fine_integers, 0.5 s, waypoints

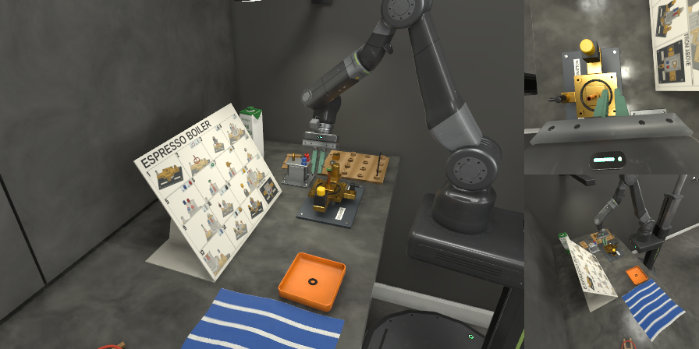R 495 -1 116, -5 40 -91, 99 14 0, 10. Base. Camera 86 998 664, 47 -75 -46, -86 -51 -4
49485,-66,11621,-18405,-21098,-3917,1035,0,0,0

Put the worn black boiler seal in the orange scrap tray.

49375,-62,6509,-18420,-21086,-3907,1035,-16,-10,-1
